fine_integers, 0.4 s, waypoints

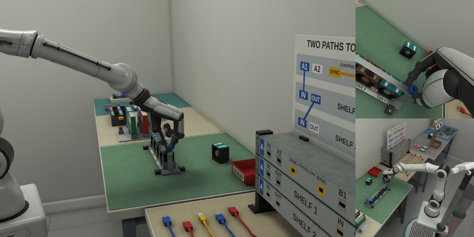R 618 -86 103, 4 -1 -100, 98 -21 4, 0, tips 3 51 177, 38 80 177, 10 63 98, -14 59 88, -31 57 80. Base. Camera 120 -1239 530, 41 88 -25, 90 -43 -4
61812,-8633,10306,24159,19602,399,0,331,5077,17659,3846,7987,17746,950,6263,9816,-1381,5886,8817,-3073,5750,8011,0,0,0

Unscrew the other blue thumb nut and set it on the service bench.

61869,-8672,10241,24150,19606,396,1462,1787,4029,17675,2468,9187,17747,946,6262,9783,-1387,5883,8815,-3013,5756,7977,3,-3,0
